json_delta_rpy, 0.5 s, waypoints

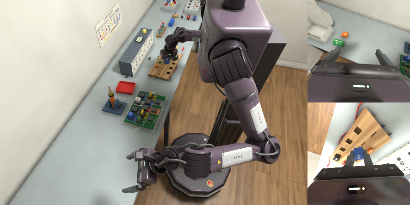R 276 -440 104, 12 -27 -96, 90 43 0, 27. L 397 455 322, 75 2 -66, 4 -100 1, 110. Base. Camera 269 721 1051, 6 -63 -77, -100 -6 -3

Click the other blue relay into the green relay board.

{"right": {"position": {"x": 40.6, "y": 60.9, "z": 0.8}, "rotation": {"roll": -0.1, "pitch": 0.0, "yaw": 34.7}, "grip": 0.14}, "left": {"position": {"x": -0.2, "y": 0.7, "z": -0.3}}, "base": {"forward": 0.0, "left": 0.3, "turn_left": 0.0}}
